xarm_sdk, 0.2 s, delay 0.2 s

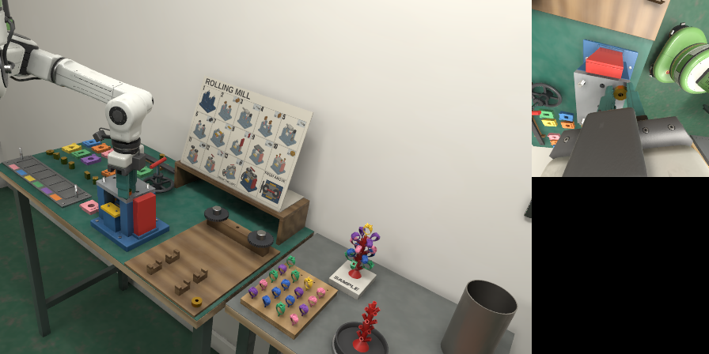R 642 50 159, 0 3 -100, -86 -51 -1, 23. Base. Camera 180 -851 741, 66 59 -46, 71 -70 12
arm.set_servo_cartesian([641.5, 50.5, 158.7, -179.3, 1.6, -59.0])
arm.set_gripper_position(211)
base.move(0.0, 0.0, 0.0)

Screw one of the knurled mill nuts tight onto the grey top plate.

arm.set_servo_cartesian([641.6, 49.7, 157.7, -180.9, 1.3, -111.1])
arm.set_gripper_position(0)
base.move(-0.1, 0.1, 0.0)
